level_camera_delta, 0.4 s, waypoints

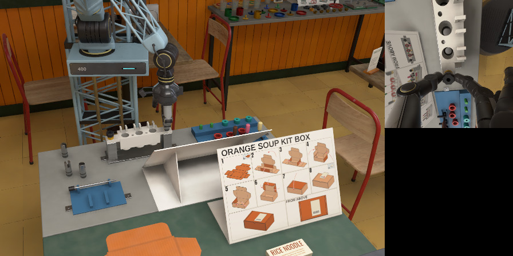R -77 856 1336, -1 100 -2, -19 2 98, 23, tips 0 -26 176, 30 123 159, 0 21 178, -30 122 160. Base. Camera 1786, 2 55 83, 100 -3 0

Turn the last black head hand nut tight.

R500500500500593499484t500515494i500488510m500477490r500488509 B500500500
